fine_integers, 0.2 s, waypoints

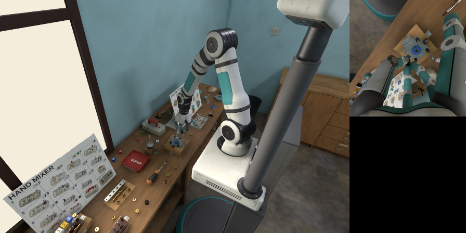R 402 -150 150, 1 0 -100, 99 -17 1, 9, tips 0 -11 147, 102 -33 138, 8 11 147, -8 11 147, -101 -33 139. Base. Camera -15 674 958, 40 -69 -60, -86 -51 2
40216,-14967,15028,23996,20246,88,905,0,-1057,14701,10168,-3317,13805,790,1082,14655,-803,1100,14701,-10129,-3299,13850,0,0,0

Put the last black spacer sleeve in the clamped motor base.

40327,-16134,14467,24086,20142,73,0,0,-701,14515,10159,-3322,13811,560,837,14484,-522,801,14499,-10117,-3306,13858,3,-1,0
